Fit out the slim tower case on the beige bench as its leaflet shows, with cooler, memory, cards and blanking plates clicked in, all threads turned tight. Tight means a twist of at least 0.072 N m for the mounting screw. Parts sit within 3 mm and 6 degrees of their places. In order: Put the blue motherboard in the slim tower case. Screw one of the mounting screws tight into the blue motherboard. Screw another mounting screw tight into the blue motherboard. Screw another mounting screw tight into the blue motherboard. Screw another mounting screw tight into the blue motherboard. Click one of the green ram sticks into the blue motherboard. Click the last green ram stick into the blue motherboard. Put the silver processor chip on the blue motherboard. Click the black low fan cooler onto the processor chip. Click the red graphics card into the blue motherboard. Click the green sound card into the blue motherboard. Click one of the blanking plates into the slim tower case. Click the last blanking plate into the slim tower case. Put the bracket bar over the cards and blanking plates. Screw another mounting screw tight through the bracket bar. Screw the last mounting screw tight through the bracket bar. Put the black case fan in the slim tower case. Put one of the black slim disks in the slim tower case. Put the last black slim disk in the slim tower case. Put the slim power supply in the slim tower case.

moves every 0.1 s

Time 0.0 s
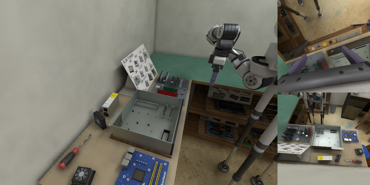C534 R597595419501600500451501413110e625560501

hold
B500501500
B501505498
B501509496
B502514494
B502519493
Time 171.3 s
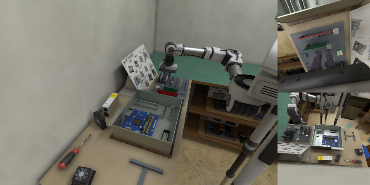C534 R550630477501600500406501535016e638582459

R525500549
R525500549
R526500549
R526501549500500501500
R524503548
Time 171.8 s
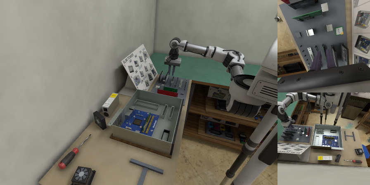C534 R563630503500600499406500535016e640584459

R522508544
R516519531
R509530517
R502532507
R500529502
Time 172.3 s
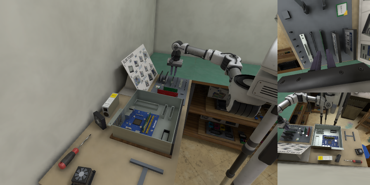C534 R570641517500600499406500535016e639590460

R499517500
hold
hold
hold
R500505499
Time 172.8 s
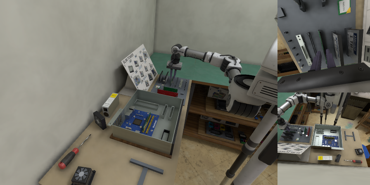C534 R570645517500600500406500535016e640592460

R500510499501501499500
R500512500
R500511500
R500510500
R500509500
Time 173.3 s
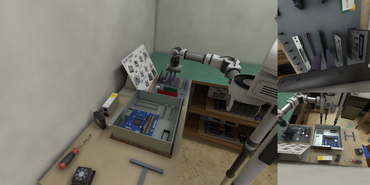C534 R570651517501600501407500536016e640594460

R500506500
hold
hold
R500499500500500500484
hold
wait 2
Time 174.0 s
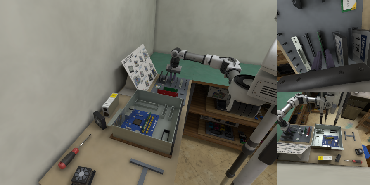C534 R570652517501600501407500536006e640595460

hold
hold
hold
hold
R500490500
R500478500
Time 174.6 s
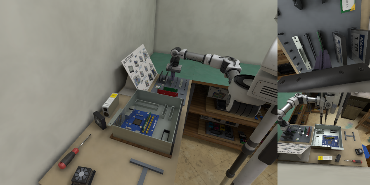C534 R570649517501600501407500536002e640594460

R500462499
R499453497
R494451487e498479498
R488459475
R482475463
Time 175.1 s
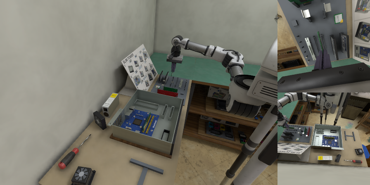C534 R567627510501600501407500536002e640584459

R478489455
R477498451
R477500449
R476500449
R475500449
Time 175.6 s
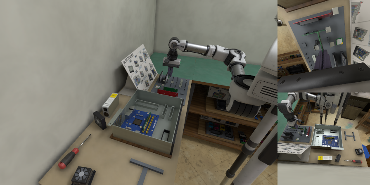C534 R555626483501600501407500536002e641581458

R475501450
R476501450
R476500449
R476500449
R476500450
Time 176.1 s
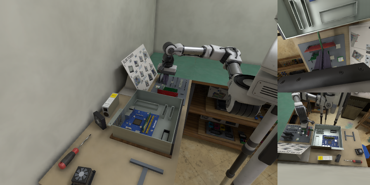C534 R543626457501600501407500536002e633578459

R477500450
R477500449
R476500450
R476500450
R476500450
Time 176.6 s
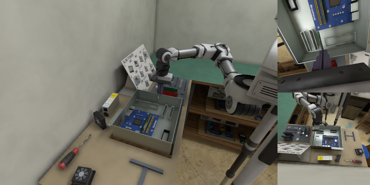C534 R532626430501600501407501536002e617573461

R476500450
R477501449
R477501449
R477503451
R481513460
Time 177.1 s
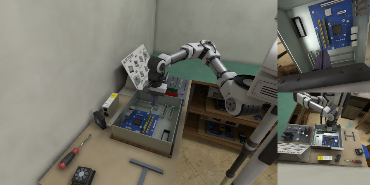C534 R520627404501600501407501536002e594568457

R486524470
R492532484
R496536493
R499534499
R500529500
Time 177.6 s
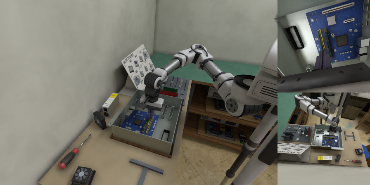C534 R517643397501600501407501536002e583573456

R500517500
hold
hold
hold
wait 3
R500504500
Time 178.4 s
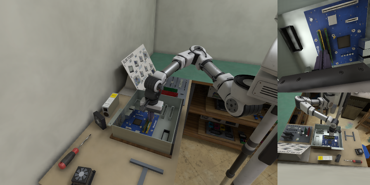C534 R517647397501600501407500536002e583575457

R500509500
R500510500
R500508500
R500506500
R500507500
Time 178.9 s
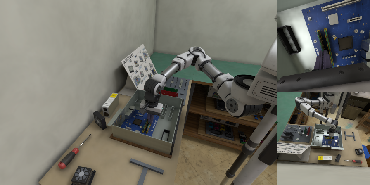C534 R517651397501600501407500536002e582577457

R500508500
R500510500500500499500
R500510500
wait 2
R500507500
R500503500
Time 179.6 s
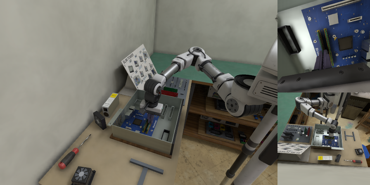C534 R517651397501600501407501536002e582577457

R500500500
R500497500
R500496500
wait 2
R500498500
R500499500500500500510
hold
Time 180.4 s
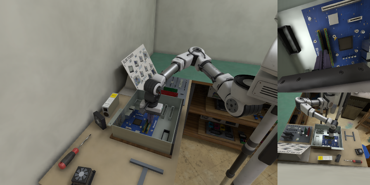C534 R517651397501600501407501536002e582577457

hold
hold
hold
R500501500
hold
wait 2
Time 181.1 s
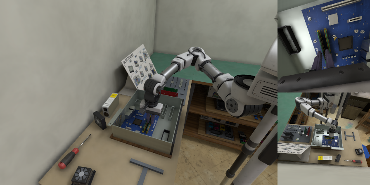C534 R517651397501600501407501536012e582577457

R501488500
R501473500
R501459504
R502454511500502500522
R506464527500511500500
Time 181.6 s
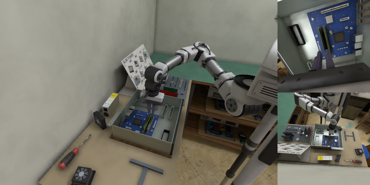C534 R518633401501600501408501539012e586570456

R510479543500522500500
R512491553500527500500
R512497555500526500500
R512500555500525500500
R512501555500525500500
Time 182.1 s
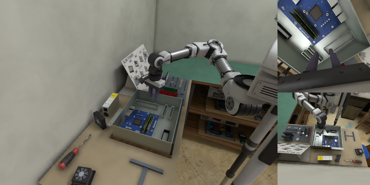C534 R523630428501600500435501576034e605568459

R512501555501526500500
R512500555501526500500
R512500555500525500500
R512500555500525500500
R512500555501525500500
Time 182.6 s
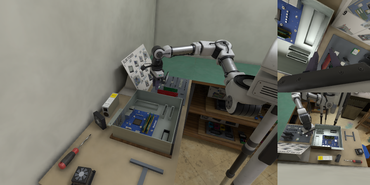C534 R529630457501600499476501597034e618568459

R512500555501525500500
R511500555500525501500
R512500555500526501500
R512501555501526500500
R511503553501525500500
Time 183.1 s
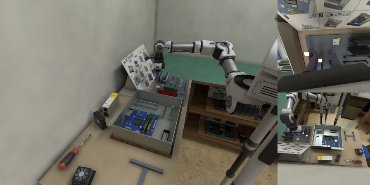C534 R534630487500600499523500597034e620570459

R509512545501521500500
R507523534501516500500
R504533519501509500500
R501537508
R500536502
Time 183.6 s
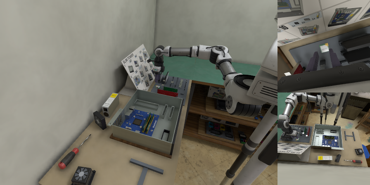C534 R537643499500600500542500591034e618577462

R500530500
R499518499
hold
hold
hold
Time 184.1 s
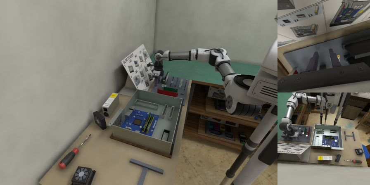C534 R537651499500600500541500591034e618581463

R501500500500499500500
R503500501500493500500
R504499501500487500500
R505500501500484500500
R506500500500482500500
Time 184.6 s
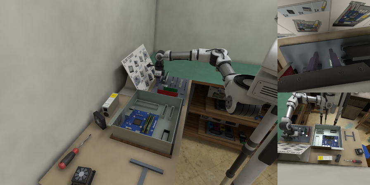C534 R538651499500600500524500597034e620581463

R506500500500481500500
R506500501500481500500
R506500501500481500500
R507500501500481500500
R507499501500481500500
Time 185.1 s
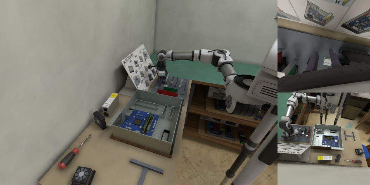C534 R542651500500600500489500599034e623582462

R506500501500481499500
R506500501500481499500
R506500500500481500500
R507500500500481500500
R506500500499481500500
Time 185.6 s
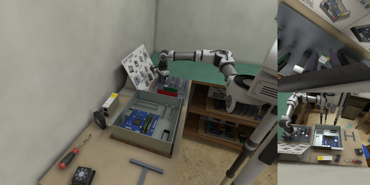C534 R545651500500600500455500589034e626583462

R506500501499482500500
R506500501500482500500
R506500501500481500500
R506500501500481500500
R507500501500481500500
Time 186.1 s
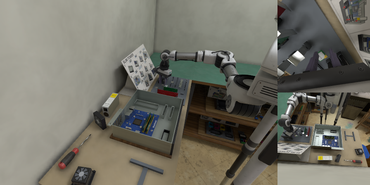C534 R548651501500600500427500569034e629584462

R507500501500481499500
R506500501500481499500
R506500501500482500500
R506500501500483500500
R505500500500485500500
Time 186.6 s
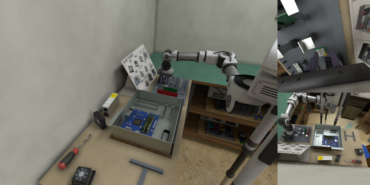C534 R552651501501600500409501541034e631585461

R503500500500490500500
hold
hold
hold
R505505500
R509510501
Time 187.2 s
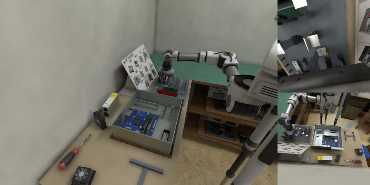C534 R553652501501600500407501536034e633586461

R508512501
R503511500
R501508500
R501506500
hold
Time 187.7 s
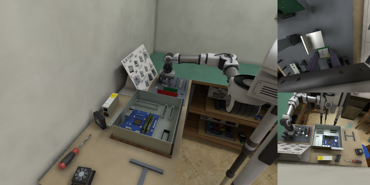C534 R555656501501600500407501536034e634588461

R500501500
hold
hold
hold
R500500500500500500466
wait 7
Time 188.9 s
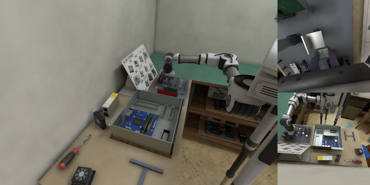C534 R555656501501600500407501536029e634588461

R500489500
R500477500
R500461500
R499452498
R495452491500505500500
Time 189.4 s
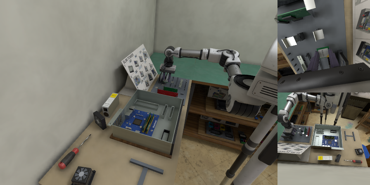C534 R555642501501600500407501536029e634581460

R490461483500511500500
R486475476500521500500
R483487472500529500500
R480495468500533500500
R479498465499534501500
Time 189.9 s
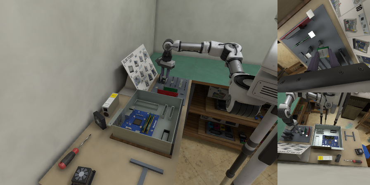C534 R548630488501600500428500570029e632571458

R478500463499534501500
R478500463499534500500e490501503
R478500463500534500500e488503504
R478501464500534501500e488504504
R478500464500534501500e485504504
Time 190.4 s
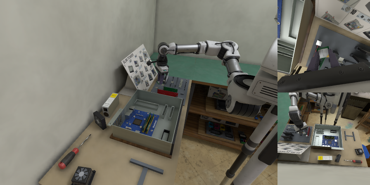C534 R537630469500600500482500598029e626569459

R478500463499534500500e482499503
R478500463499534500500e480499503
R478499464500534500500e479503504
R478500464500534500500
R479500463499534500500e475499501
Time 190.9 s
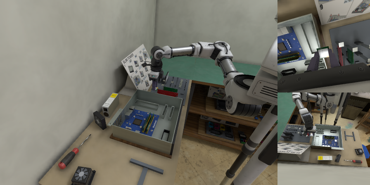C534 R525630449500600500543500590029e615569460

R479500463499534501500e474502501
R478500464500534501500e473498499
R478500464500534500500e470499499
R478500463500534500500e468503499
R478500463499534500500e468497495
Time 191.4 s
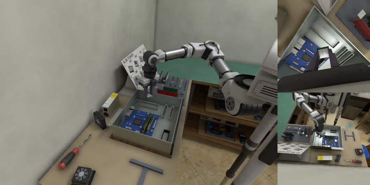C534 R514630430500600501587500549029e600570459

R479500463499534500500e467500494
R479499463500534500500e466504494
R479501464500534501500e466499491
R480503467500534500500e469492488
R482507469499532500500e472492488
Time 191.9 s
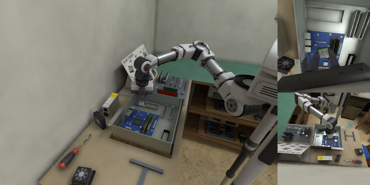C534 R504630411500600501599500489029e582568454

R485516475499525500500e476499491
R489525482500516501500e480506494
R494533490
R497536496500502500500
R499535499
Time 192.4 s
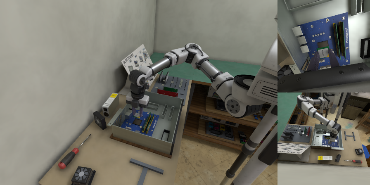C534 R499644402500600501593500464029e573572452

R500529500
R500517500
hold
hold
hold
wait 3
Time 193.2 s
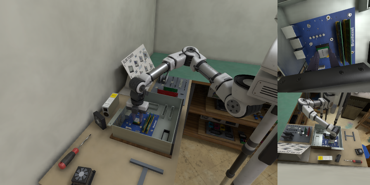C534 R499652402500600501593500464029e572575452

R500504500
R500507501
R500508501
R500506501
R500503500
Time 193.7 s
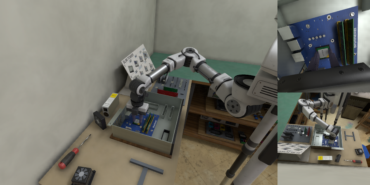C534 R499655403500600501593500464029e571576452

hold
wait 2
R500500500500500501510
R500500500500500501507
hold
hold
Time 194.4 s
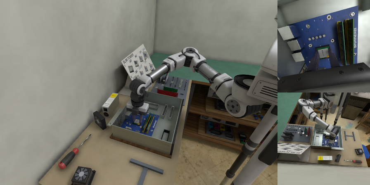C534 R499654403500600501593501464031e572576452

hold
hold
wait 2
R500488500
R500474499
R499459499
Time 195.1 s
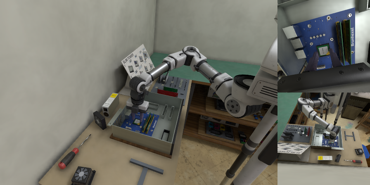C534 R499649402500600501593501464036e572574452

R497452495500499500534
R489456485
R480466472500497499500
R472481462499496499500
R469493457499496500500e458503474
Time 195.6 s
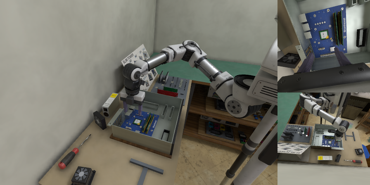C534 R491630392500600500595500468070e565565444

R468500456500496500500e457507471
R467501455500496500500
R467500455500496501500
R467500456500496501500
R467500456500496500500
